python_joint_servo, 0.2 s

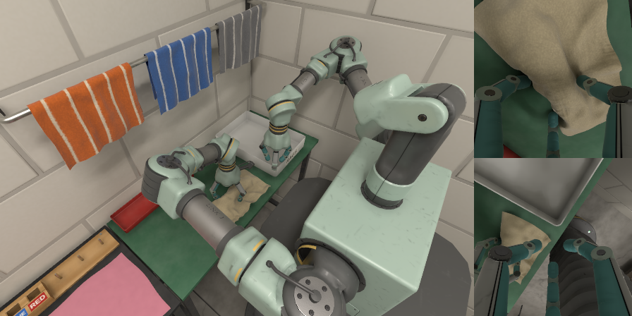R joints 113 48 -117 135 -111 86 57, 357 -214 944, 0 0 -100, -100 0 0, 39, tips 0 -28 146, 23 14 147, -24 14 146. L joints 95 0 -116 89 -105 75 -113, 454 -62 834, 0 0 -100, -100 -3 0, 78, tips 0 48 146, 40 -23 146, -40 -23 146. Torso joints 348. Base. Camera 49 362 1625, 45 -53 -72, -78 -62 -3
right.servo_j([1.979, 0.841, -2.049, 2.354, -1.933, 1.507, 0.998])
right.gripper.move(0.039)
right.move_thumb(0.000, -0.028, 0.146)
right.move_index(0.023, 0.014, 0.147)
right.move_middle(-0.024, 0.014, 0.146)
left.servo_j([1.663, -0.002, -2.029, 1.556, -1.831, 1.315, -1.967])
left.gripper.move(0.078)
left.move_thumb(0.000, 0.048, 0.146)
left.move_index(0.040, -0.023, 0.146)
left.move_middle(-0.040, -0.023, 0.146)
torso.move(0.348)
base.move(0.000, 0.000, 0.000)

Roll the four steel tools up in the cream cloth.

right.gripper.move(0.040)
right.move_index(0.024, 0.014, 0.147)
left.servo_j([1.662, -0.004, -2.029, 1.552, -1.830, 1.316, -1.970])
left.gripper.move(0.084)
left.move_thumb(0.000, 0.052, 0.146)
left.move_index(0.045, -0.026, 0.146)
left.move_middle(-0.045, -0.026, 0.146)
